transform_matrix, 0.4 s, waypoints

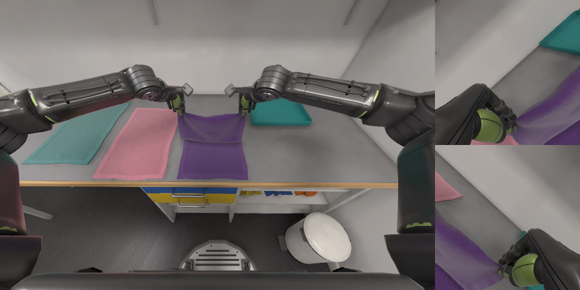R 584 -100 1000, 15 3 -99, 98 15 15, 0, tips 16 38 125, 22 52 126, 3 51 125, -13 47 122, -28 48 109. L 584 144 1002, 16 -4 -99, -98 15 -16, 0, tips 16 -38 125, 22 -52 126, 4 -50 126, -13 -48 121, -27 -49 109. Base. Head 0 49. Camera 102 0 1347, 66 0 -75, 0 -100 0
right matrix: -0.157 0.976 0.152 0.584 0.988 0.154 0.027 -0.100 0.003 0.154 -0.988 1.000; gripper: 0.000; thumb: 0.016 0.038 0.125; index: 0.022 0.052 0.126; middle: 0.003 0.051 0.125; ring: -0.013 0.047 0.122; little: -0.028 0.048 0.109
left matrix: -0.152 -0.976 0.158 0.584 -0.988 0.148 -0.036 0.144 0.011 -0.162 -0.987 1.002; gripper: 0.000; thumb: 0.016 -0.038 0.125; index: 0.022 -0.052 0.126; middle: 0.004 -0.050 0.126; ring: -0.013 -0.048 0.121; little: -0.027 -0.049 0.109
base: 0.000 0.000 0.000
head: -0.001 0.849

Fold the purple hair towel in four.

right matrix: -0.156 0.976 0.153 0.580 0.988 0.153 0.027 -0.101 0.003 0.155 -0.988 1.002; thumb: 0.022 0.086 0.096; index: 0.018 0.024 0.111; middle: 0.005 0.038 0.118; little: -0.028 0.049 0.109
left matrix: -0.152 -0.975 0.161 0.581 -0.988 0.149 -0.035 0.145 0.011 -0.165 -0.986 1.005; thumb: 0.022 -0.085 0.096; index: 0.018 -0.023 0.111; middle: 0.005 -0.035 0.118; ring: -0.013 -0.047 0.121; little: -0.027 -0.050 0.109
head: 0.001 0.849
